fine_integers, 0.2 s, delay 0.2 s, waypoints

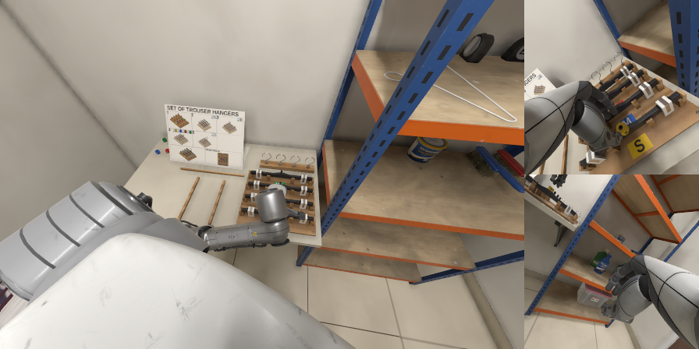R 98 -330 811, 49 5 -87, 87 7 50, 26, tips 15 30 134, 25 71 135, 6 72 136, -11 72 131. L 436 175 977, 1 1 -100, -93 -36 -1, 34, tips 14 -25 134, 26 -75 135, 7 -76 135, -11 -43 69. Base. Head 33 51. Camera 115 40 1594, 53 34 -78, 55 -84 0
9803,-32962,81149,18588,20189,5422,2557,1511,2963,13415,2508,7120,13527,646,7159,13550,-1113,7212,13122,43589,17541,97661,-25763,17718,-48,3425,1443,-2530,13390,2596,-7518,13526,659,-7632,13527,-1063,-4329,6857,0,0,0,5770,8881

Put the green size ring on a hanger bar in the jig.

9786,-32954,81166,18564,20243,5391,2568,1533,3008,13418,2507,7124,13526,643,7113,13463,-1112,7215,13119,43674,17496,104837,-25762,17719,11,3553,1445,-2454,13388,2594,-7550,13520,656,-7694,13526,-1064,-4366,7043,-1,0,0,5775,8816
